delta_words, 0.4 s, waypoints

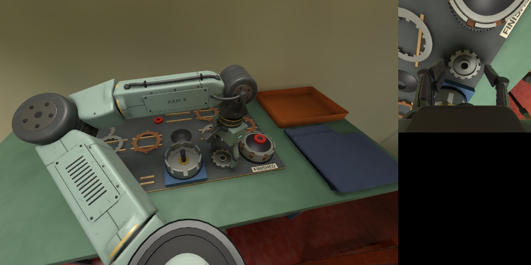R 82 407 301, 0 100 0, 55 0 -84, 83. Base. Camera 1313, 0 71 70, 100 0 0

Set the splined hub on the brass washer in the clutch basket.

R left 1 down 14 tipaway 0 B500500500
